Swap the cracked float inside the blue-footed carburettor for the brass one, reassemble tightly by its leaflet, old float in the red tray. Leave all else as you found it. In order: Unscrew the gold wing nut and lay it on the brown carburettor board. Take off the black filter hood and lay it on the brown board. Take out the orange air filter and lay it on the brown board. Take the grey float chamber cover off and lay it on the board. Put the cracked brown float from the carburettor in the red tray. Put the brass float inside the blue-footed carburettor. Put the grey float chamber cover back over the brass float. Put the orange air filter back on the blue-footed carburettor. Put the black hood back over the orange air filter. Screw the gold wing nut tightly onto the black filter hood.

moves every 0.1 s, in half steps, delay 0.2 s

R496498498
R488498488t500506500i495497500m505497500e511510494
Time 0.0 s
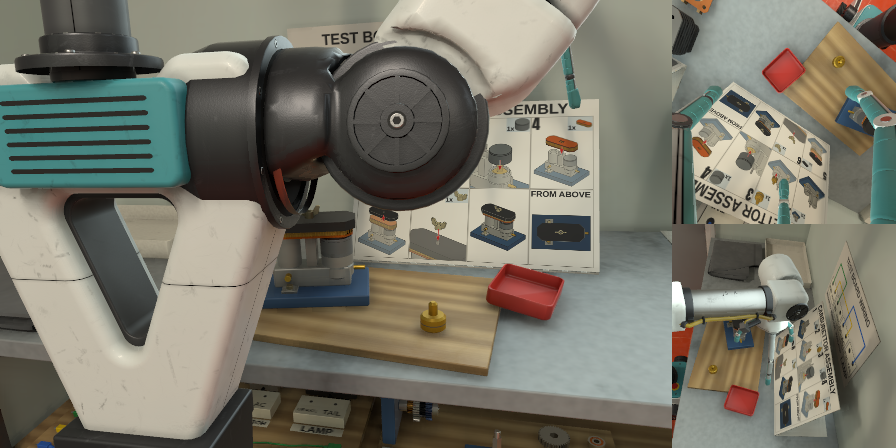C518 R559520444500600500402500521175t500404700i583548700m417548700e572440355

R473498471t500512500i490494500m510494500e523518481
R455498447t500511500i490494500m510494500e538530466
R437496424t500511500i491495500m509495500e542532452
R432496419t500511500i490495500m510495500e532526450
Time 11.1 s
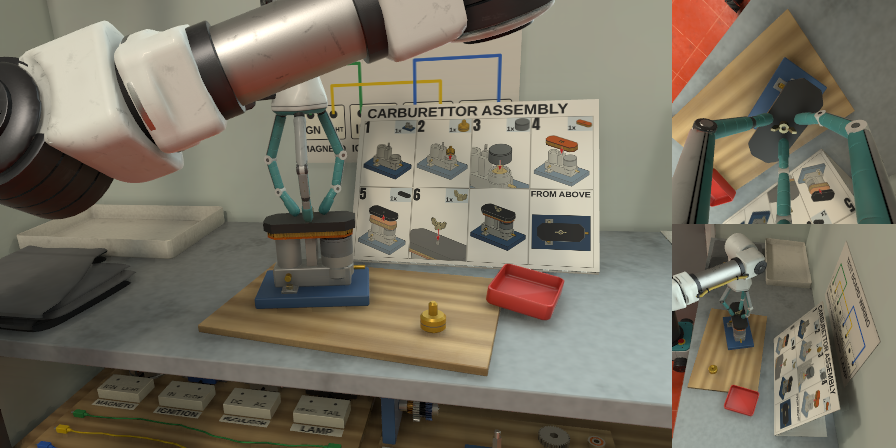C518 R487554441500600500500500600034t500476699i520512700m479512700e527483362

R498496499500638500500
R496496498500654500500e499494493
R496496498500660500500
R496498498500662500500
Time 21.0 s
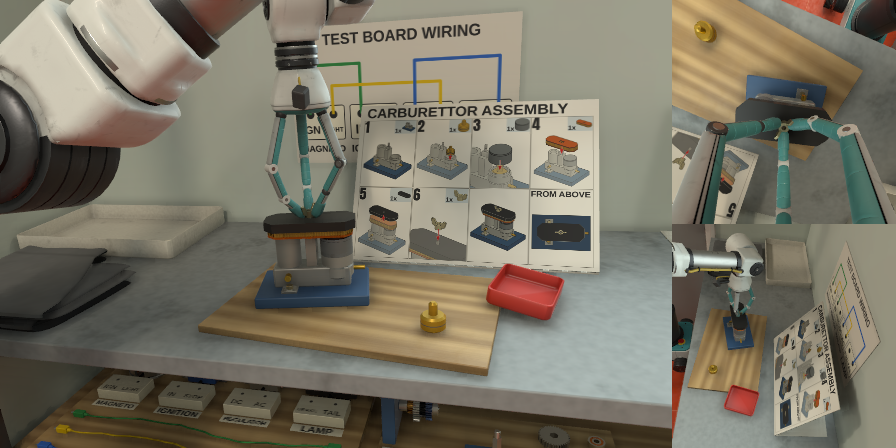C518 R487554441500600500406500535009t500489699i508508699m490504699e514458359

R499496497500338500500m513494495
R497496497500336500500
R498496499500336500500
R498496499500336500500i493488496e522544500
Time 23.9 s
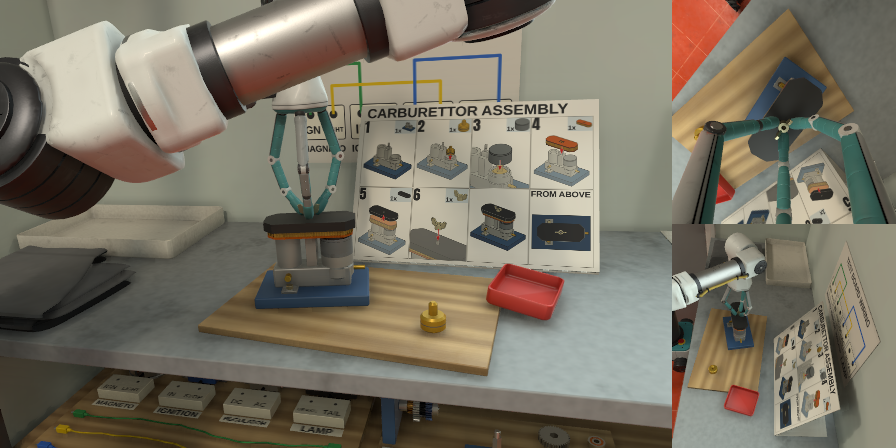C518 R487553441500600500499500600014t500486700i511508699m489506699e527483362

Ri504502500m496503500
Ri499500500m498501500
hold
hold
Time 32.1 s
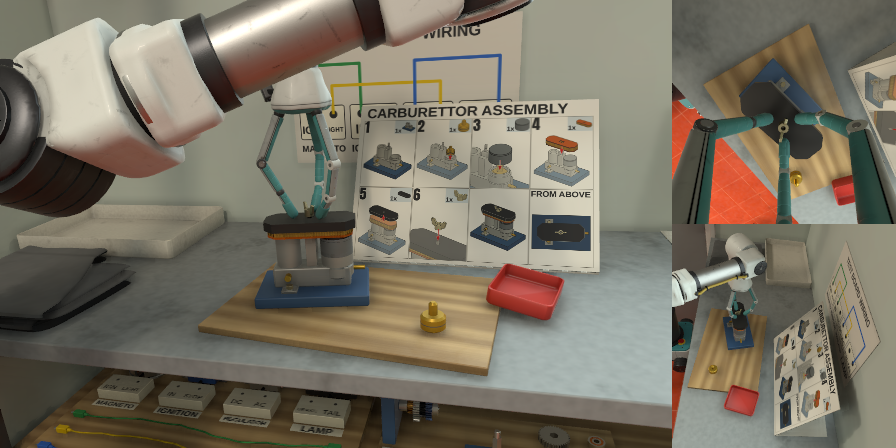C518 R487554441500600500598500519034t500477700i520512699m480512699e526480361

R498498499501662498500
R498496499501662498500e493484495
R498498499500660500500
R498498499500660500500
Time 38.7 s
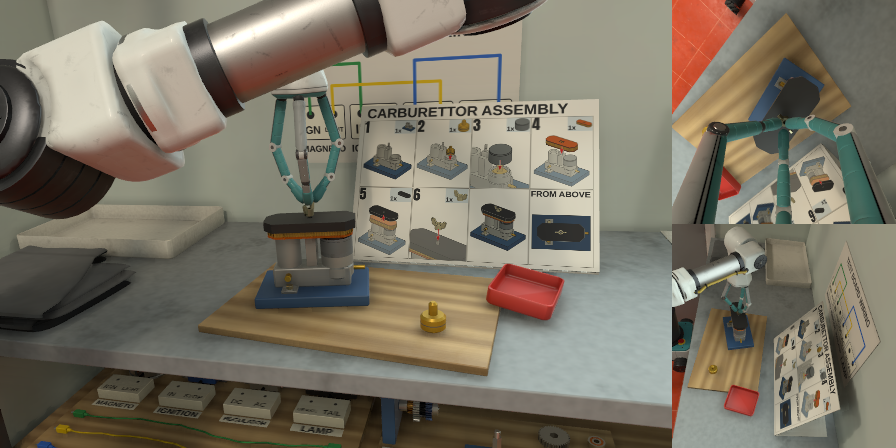C518 R487548441500600500503500600008t500489699i508505700m491505699e526482361

hold
hold
hold
hold
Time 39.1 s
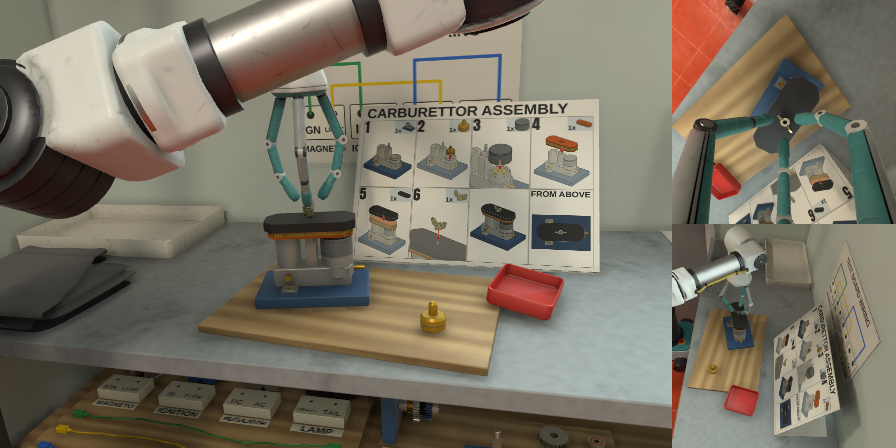C518 R487548441500600500503500600034t500476699i520512700m480512699e526481361

R498500499500542500500
R498500499500584500500
R498500499500618500500
R498500499500630500500
R496502498500636500500e500500494
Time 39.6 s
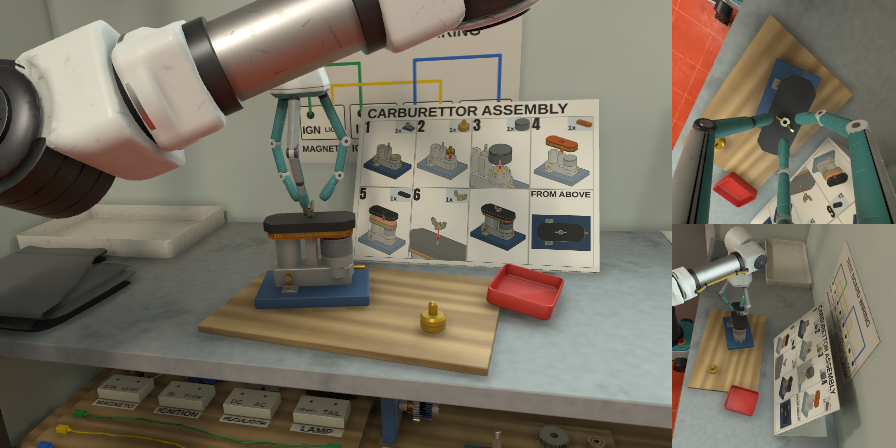C518 R487548441500600500528500596034t500476699i520512700m480512699e526481361

R496502498500636500500
R496502500500638500500
R496502500500638500500
R496502498500638500500
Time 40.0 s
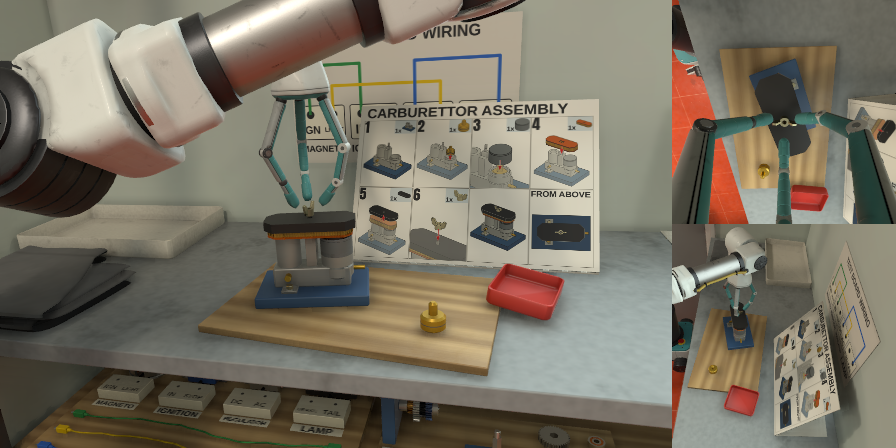C518 R487549441500600500585500552034t500476699i520512700m480512699e525479361

R498502499501638498500e499494493
R498500499501638498500
R498502499500638500500
R496500498500638500500
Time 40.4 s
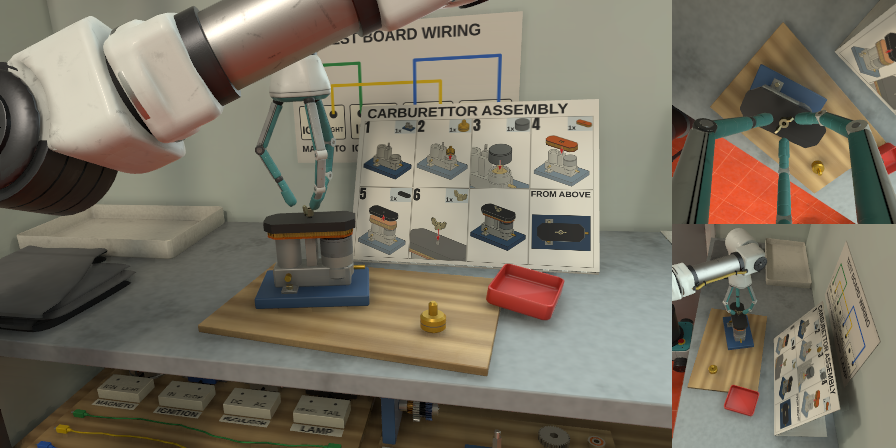C518 R487550441500600500599500488034t500476699i520512700m480512699e524476360

R496502498500638500500
R496502500501638498500e495488496
R496502500501632498500
R497512501500596500500
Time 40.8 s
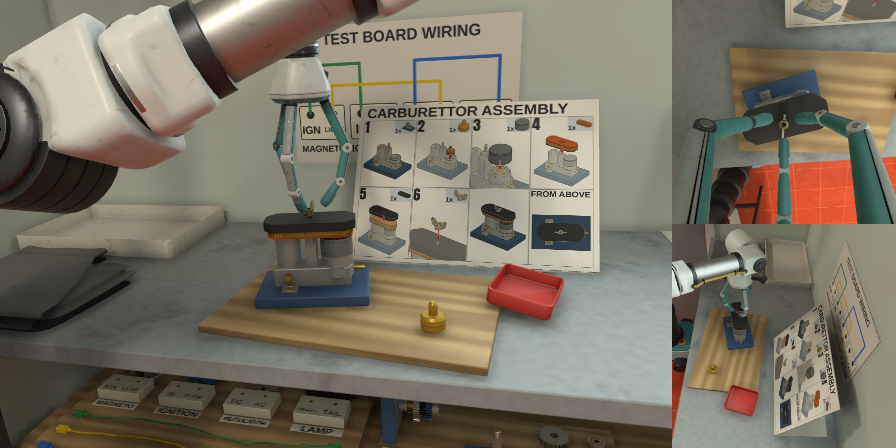C518 R487550441500600500557500418034t500476699i520512700m480512700e523474360

R498520499500556500500t500503500i497498500m502499500
Rt500508500i492495500m507496500
R496510498t500512500i489494500m510494500
R496502498t500503500i499499500m502499500
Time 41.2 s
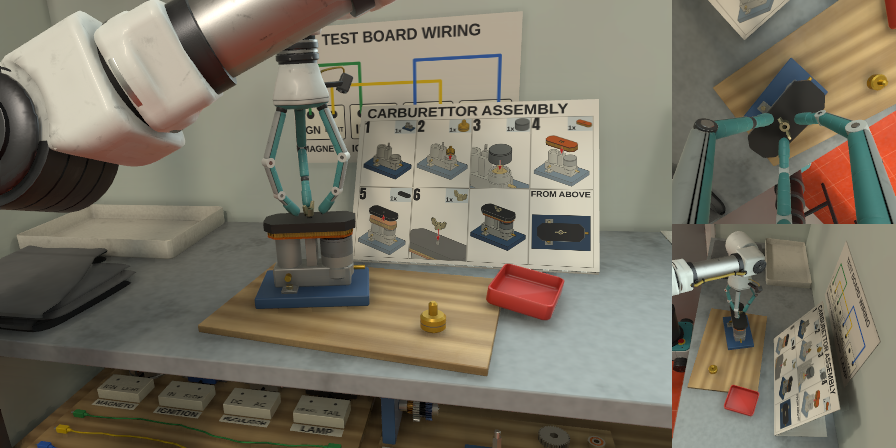C518 R487553441500600500510500400030t500478699i518511700m481511699e522472360

Rt500505499i493496498m507496498
Rt500505498i493496497
Rt500506499i492496498m507496498
Rt500504499i493496498
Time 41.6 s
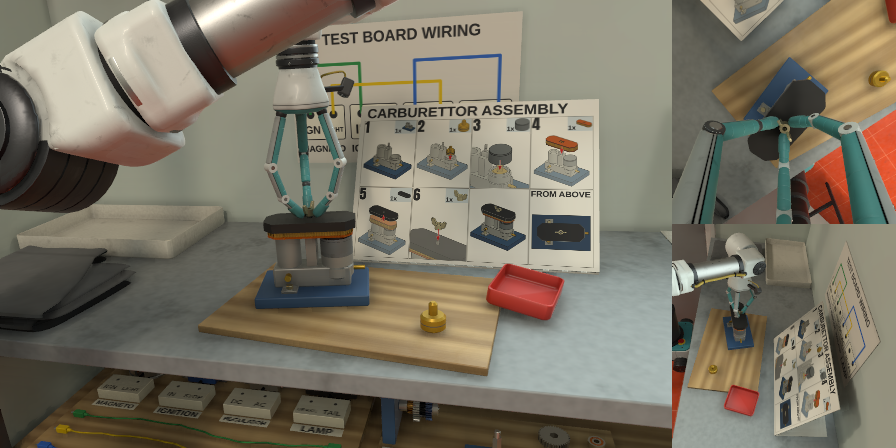C518 R487554441500600500508500400015t500486699i512507699m488507699e522472360

Rt500503499i494497498m504498498
Rt500502499i495497498m504498499
R498498499500508500500
R498498499500550500500
R498498499500596500500
R500498500500632500500
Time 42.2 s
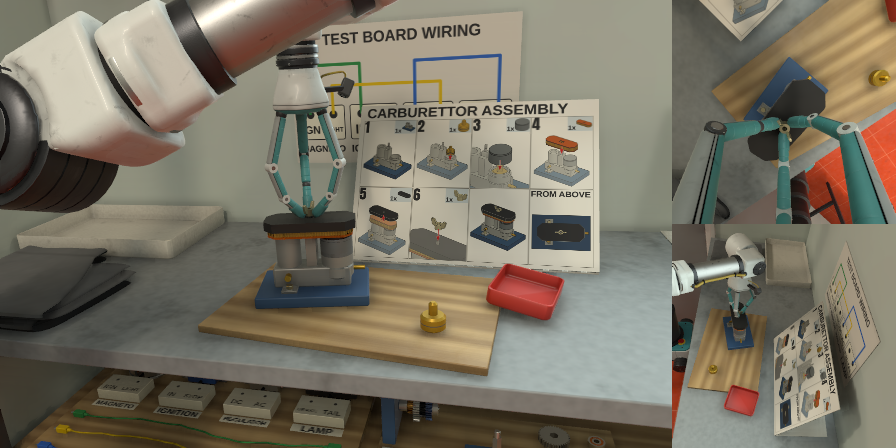C518 R487554441500600500505500400011t500488699i511506699m490506699e522472360

R500498500500648500500
R501498498500656500500e484472496
R501498498500650500500
R499498497501610498500
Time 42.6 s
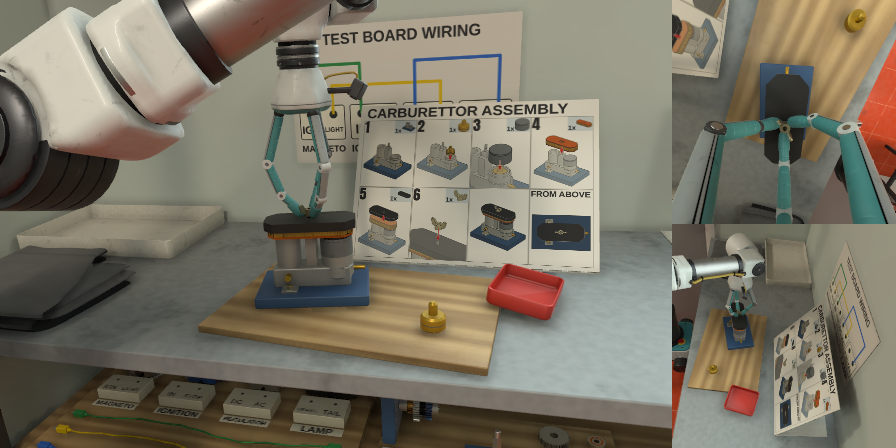C518 R487554441499600500441500419011t500488699i511506699m490506699e520468360

R499498497500556500500
R498498499500480500500
R498498499500416500500
R496498498500372500500
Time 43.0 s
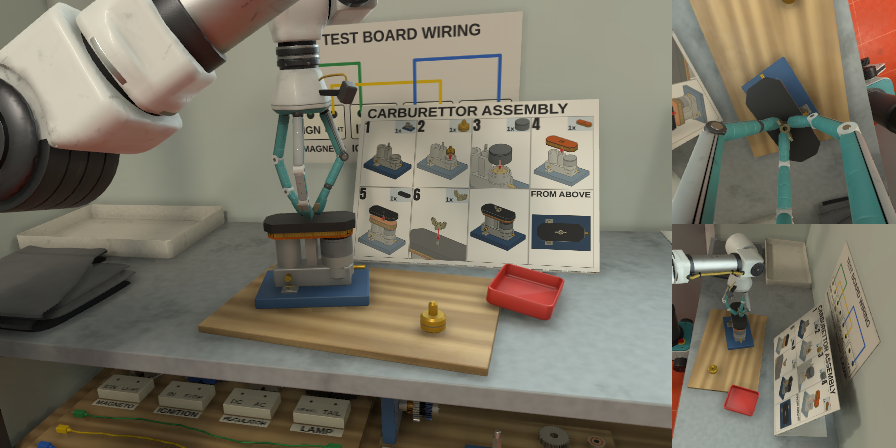C518 R487554441500600500407500462011t500488699i511506699m490506699e518463359

R496498498501354498500
R496498498501346498500m506501499e523546503
R497496497501344498500i496495499m506504499
R497496497500342500500i496494498
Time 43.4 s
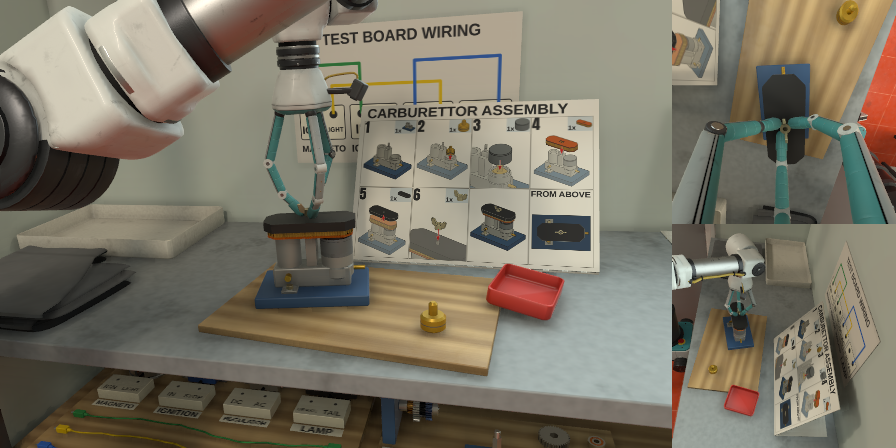C518 R487554441500600500450500414011t500489698i510507699m488503699e520467360

R497496497500342500500m507504499
R497496497500342500500i495494498m508503498
R497496497500342500500t500503500m509503498
R497496497500342500500e515536500
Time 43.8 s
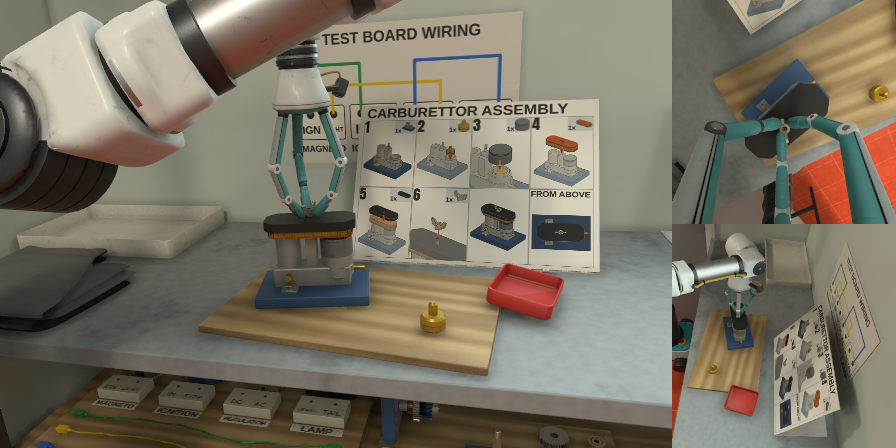C518 R487554441500600500533500406010t500489698i510506699m489503699e523473360

R499494497500348500500t500503499i492498498m507500498
R499494497500384500500i492498497m506499498
R499492497500426500500
R498492499
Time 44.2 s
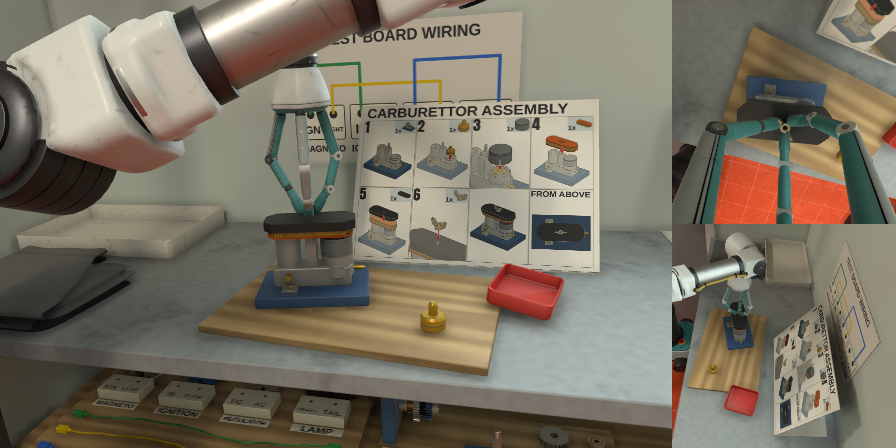C518 R487553441500600500593500462010t500489699i512504700m491506699e524477361

R498488499500484500500
R496482498
R496476498
hold
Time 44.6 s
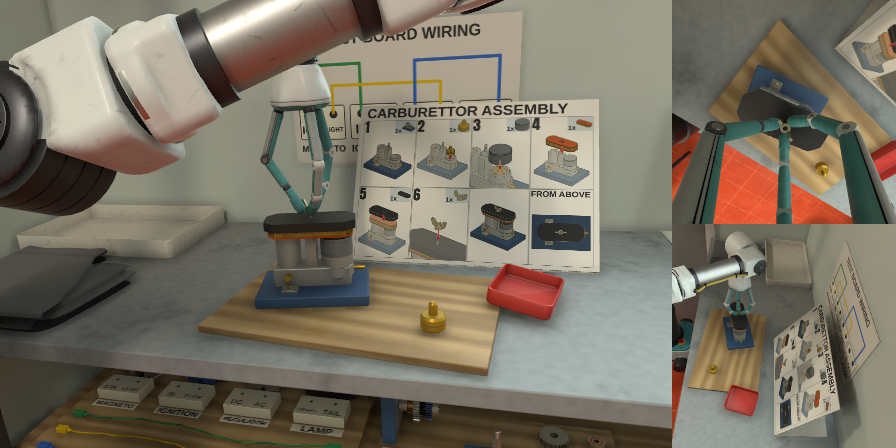C518 R487552441500600500599500485010t500489698i512505699m491506699e525478361

Ri491498497
R496494498
Rm506498498
hold
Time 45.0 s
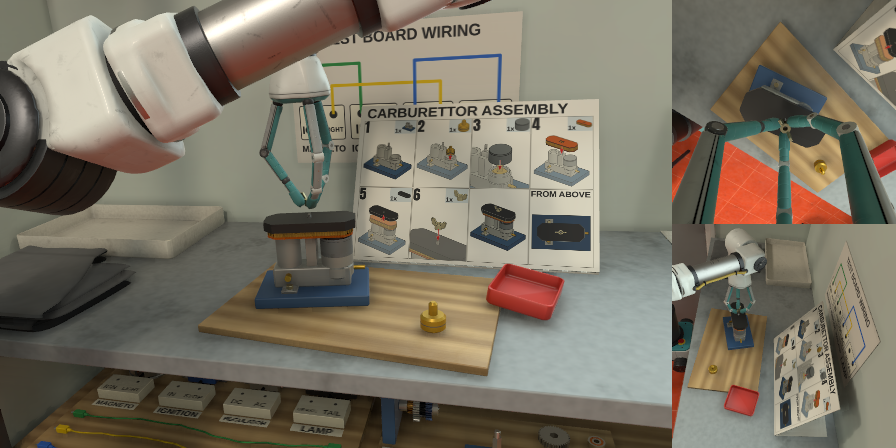C518 R487550441500600500599500485010t500489698i511505699m491506699e525477360

hold
R496486505502514501500
R490476513502530501500
R480482537500546500500i492498498
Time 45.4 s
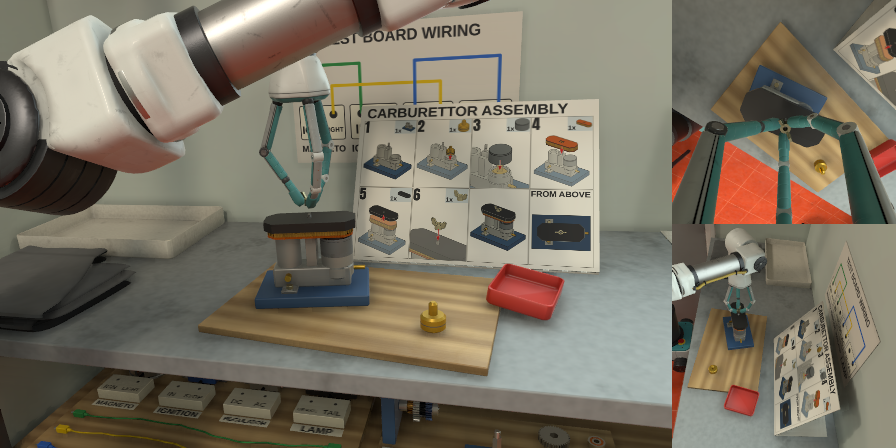C518 R487550441500600500599500485010t500490698i511505699m490506699e524477361

R468500560500554500500
R457530586500558500500
R451556601501560498500i491497497
R450578605501564498500e458474621
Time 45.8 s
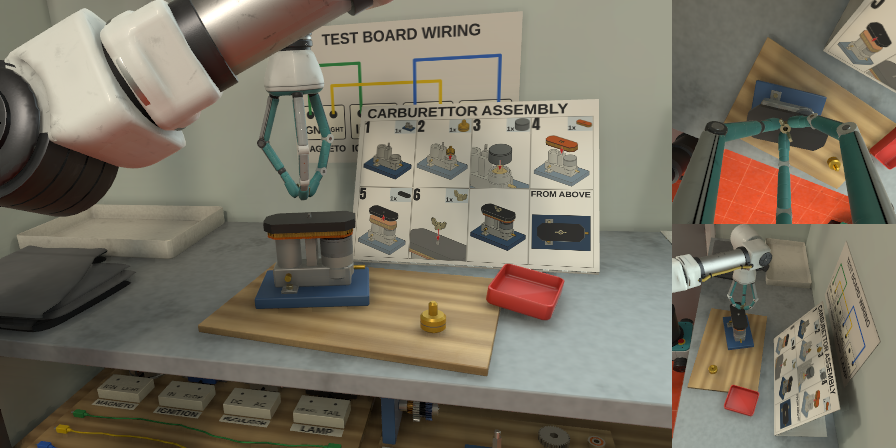C518 R484548447500600500592500462010t500490698i511506700m490506699e522471365

R452596599503566499500
R459614583502552501500i491498497m506499498
R469624563504534502500
R480620537
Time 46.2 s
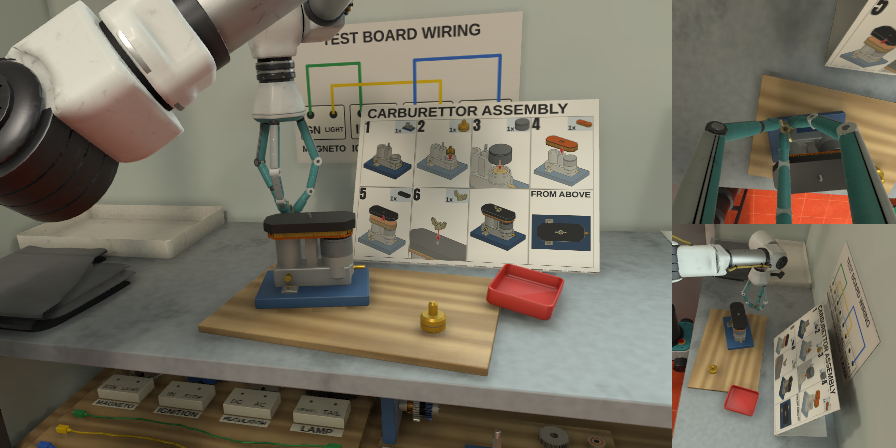C518 R476561464501600499574499433010t500490698i511506699m490506699e514464384

R488604519i492497497m507499498
R493578506t500501500
R496552500i494498498m505499499
R496530498i498499500m502500500
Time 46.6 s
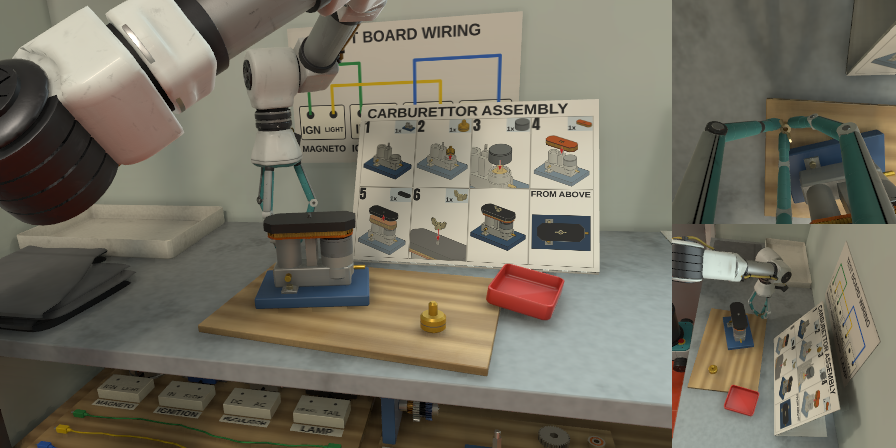C518 R473580470500600500566500425010t500490698i511506699m490506699e510468397

Rt500500499i500501500m499500500
Rt500498500i501501500m499501500
Rt500497500i501501499m498501499
Ri502501500m498502500
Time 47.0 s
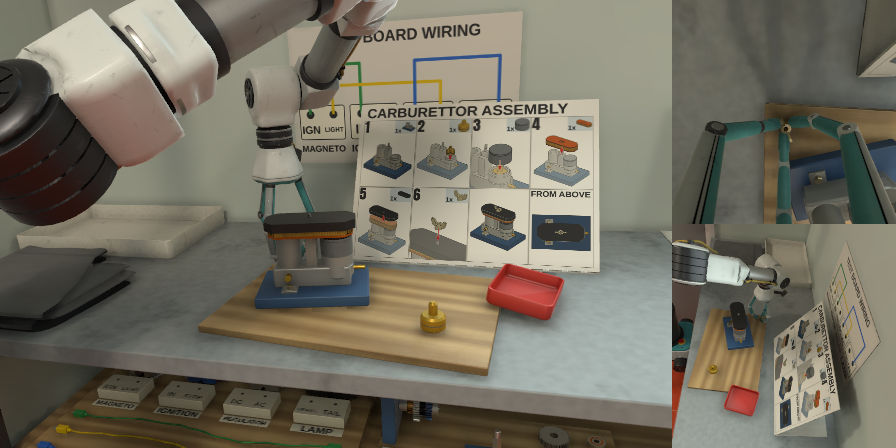C518 R473585470500600500566500425012t500489698i512507700m488506699e510470400

Rt500494500i505503500m495503500
Rt500494500i505503500
Rt500495501i505503500
hold
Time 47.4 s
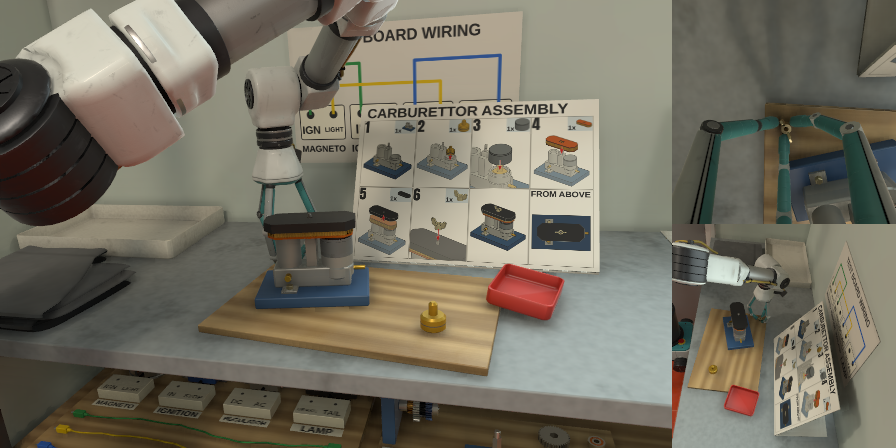C518 R473585470500600500566501425021t500484698i515509699m485509699e510470400

Ri501500500
Rt500499500
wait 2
R498478499
R498456499
R498420499
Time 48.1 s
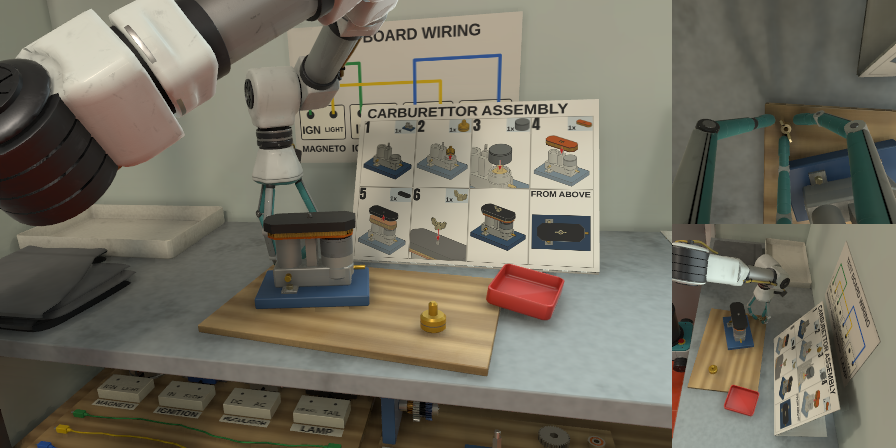C518 R473585470500600500566501425028t500479699i518510699m483510699e510470400

R497392497e501472466
R500370489e502466453
R506362476498504499500t500497500i503502500m496502500e504466443
R516370450498526499500t500491500i508505500m491505500e513468423
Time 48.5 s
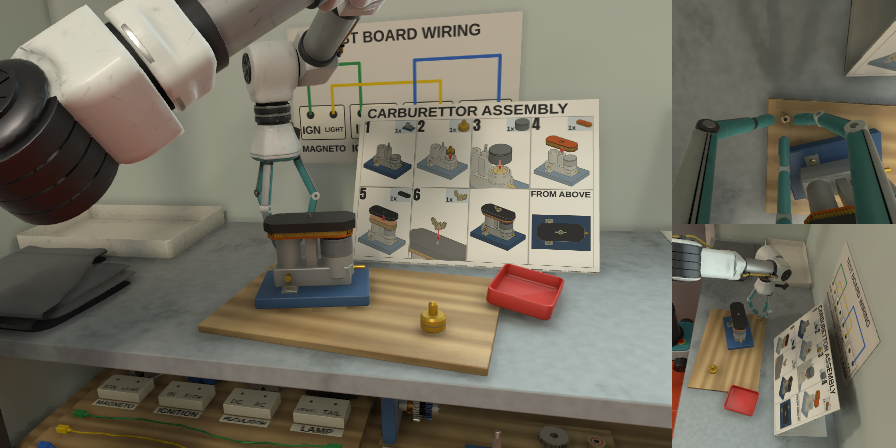C518 R473573470500600501566501425028t500479699i518510699m483510699e510467396

R527388425498552499500t500486500i512507500m488507500
R539416397498572499500t500484500i514508500m486508500
R547444379498584499500t500484500i514508500m486508500
R548472375498586499500t500484500i514508500m485509500
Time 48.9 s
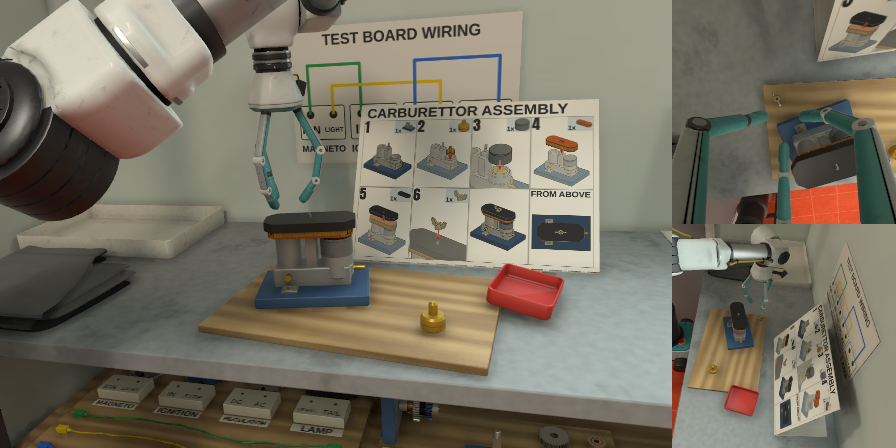C518 R476555465500600501557501418047t500470699i526515699m474515699e512461385

R543490381498584499500i510506500
R532508409498568499500
R519518439498548499500
R509518467498528499500
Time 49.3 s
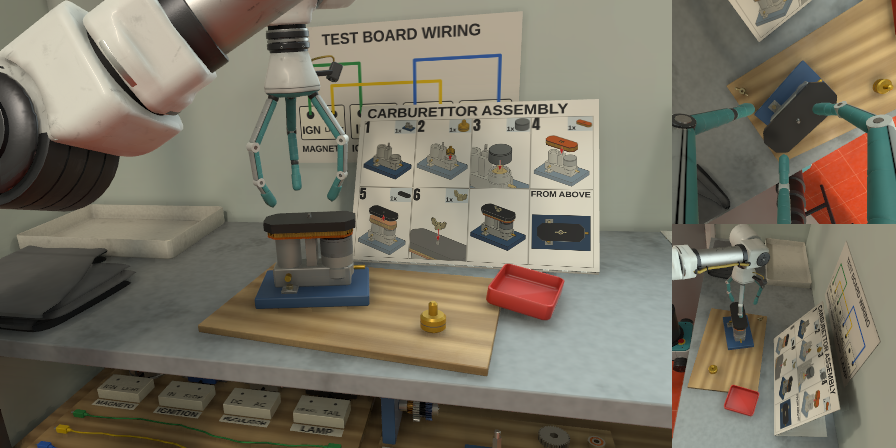C518 R485548444500600501510501400090t500449699i544525699m456526699e518463363

hold
hold
hold
hold
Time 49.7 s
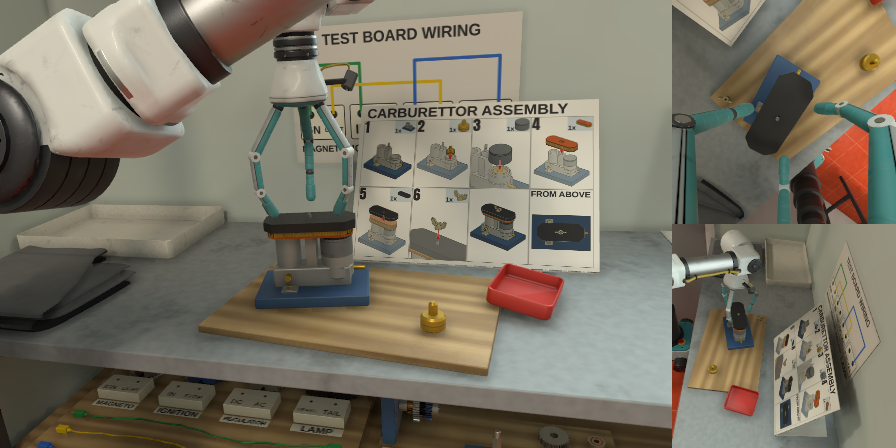C518 R487551438500600501493501400091t500448699i545526699m455526699e520467356

R498512499
R499526497
R497536497
R497534497t500503500i497499500m503498500
R496524498500500500500t500509500i493496500m507496500
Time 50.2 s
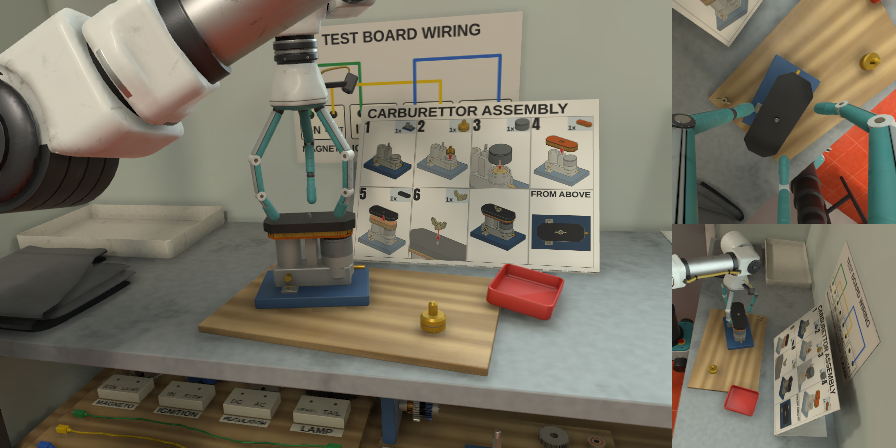C518 R487553438500600500493500400091t500448699i545526699m455526699e521468356

Rt500506500i496497500m504498500
Rt500504500i494496500m506496500
Rt500507499i491495499m509495499
hold
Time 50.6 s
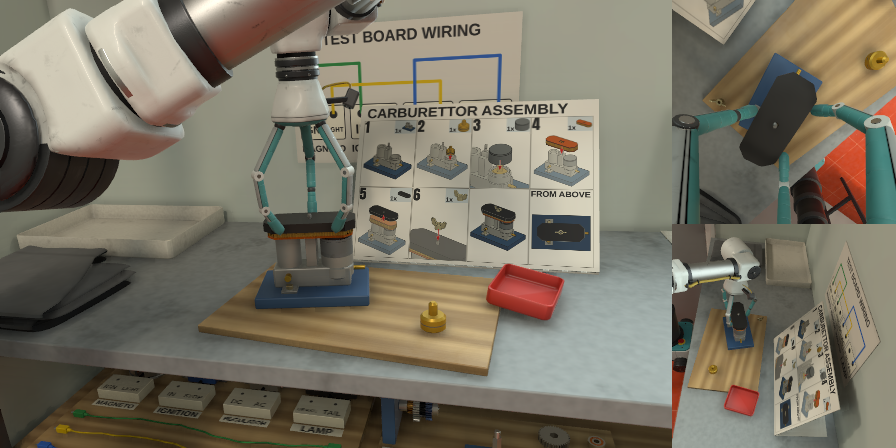C518 R487557438500600500493500400079t500454699i540523699m460523699e521469357

R498494499t500510499i493495499m507495499e506514496
R499476497i495494499m505494499
R499454497i496494499m504494499
R501428498
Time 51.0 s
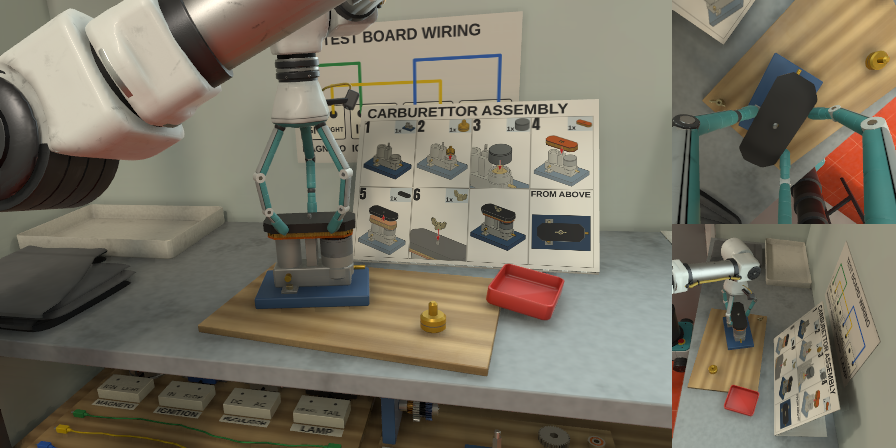C518 R487558438500600500493500400071t500456699i534522699m466522699e521469357

R508418497500502500500
R529436497500506500500i497493500m503493500
R560464497500514500500
R597496495498522499500
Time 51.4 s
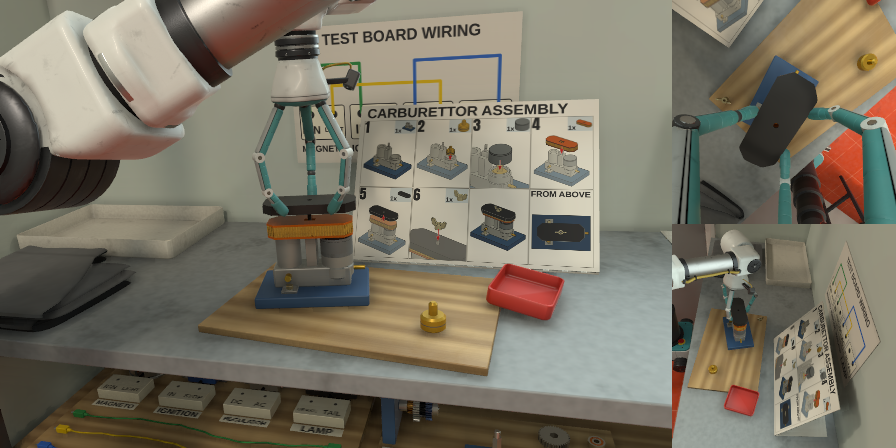C518 R487549438500600500493500400070t500456699i534522699m466521699e521468355

R627516492498526499500
R646530492498530499500
R651542492500532500500t500509499i498493499m502493499e529576473
R640562492501530498500
